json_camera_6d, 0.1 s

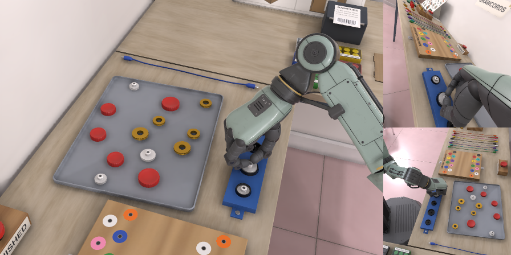R 115 75 881, -5 72 69, -91 24 -32, 0, tips 22 42 129, 25 66 132, 8 53 80, -14 51 71. Camera 681, 5 -72 -69
{"arm": {"position": [0.115, 0.075, 0.881], "rotation": [0.403, 0.645, -0.649, -0.914, 0.245, -0.324], "gripper": 0.000, "thumb": [0.022, 0.042, 0.129], "index": [0.025, 0.066, 0.132], "middle": [0.008, 0.053, 0.080], "ring": [-0.014, 0.051, 0.071]}}

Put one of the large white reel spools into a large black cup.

{"arm": {"position": [0.115, 0.077, 0.884], "rotation": [0.403, 0.646, -0.649, -0.914, 0.245, -0.324], "gripper": 0.000, "thumb": [0.022, 0.046, 0.127], "index": [0.026, 0.062, 0.129], "middle": [0.008, 0.053, 0.080], "ring": [-0.014, 0.051, 0.070]}}
